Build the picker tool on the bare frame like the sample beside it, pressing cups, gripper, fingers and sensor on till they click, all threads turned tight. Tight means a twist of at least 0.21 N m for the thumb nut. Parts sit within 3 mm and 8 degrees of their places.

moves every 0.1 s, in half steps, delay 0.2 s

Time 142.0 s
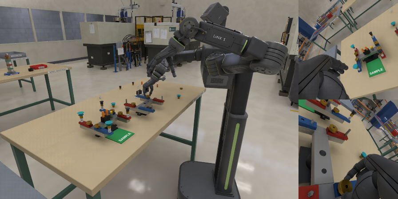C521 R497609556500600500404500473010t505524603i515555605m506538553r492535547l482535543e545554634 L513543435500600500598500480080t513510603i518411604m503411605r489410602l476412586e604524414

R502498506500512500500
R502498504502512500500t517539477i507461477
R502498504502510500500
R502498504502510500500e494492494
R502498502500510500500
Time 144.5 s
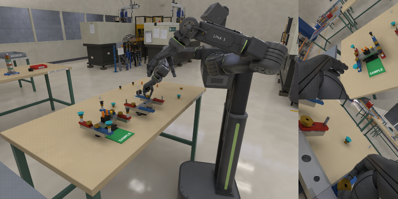C521 R497609556500600500401500516010t513524604i512557605m506538552r491536547l481535543e538543624 L513543435500600500598500480080t513510603i518411604m503411605r489410602l476412586e604524414

R500498502500520500500
R502498502500516500500e493482482
R502498502500514500500
R502498502500512500500e493482480
R502498502500512500500
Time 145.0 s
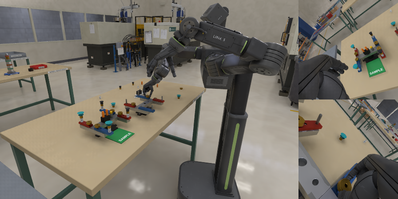C521 R497609556500600500404500529011t512524604i513557605m506538552r491536547l481535543e536539619 L513543435500600500598500480080t513510603i518411604m503411605r489410602l476412586e604525414

R502498502500512500500e496484486
R502498504500512500500
R502498504500512500500e496488484
R502498504500512500500
R502498504500512500500e495488482
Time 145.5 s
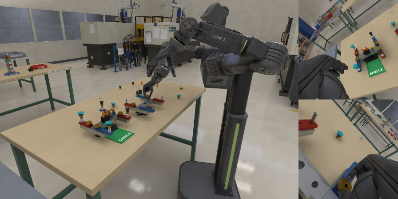C521 R497609556500600500407500536010t511524604i513557605m506538552r491536547l481535543e535536616 L513543435500600500598500480080t513510603i518411604m503411605r489410602l476412586e604524414

R502498504500510500500
R502498504500510500500
R502498504500512500500e495492482
R502498504500512500500
R502498504500512500500e495486478
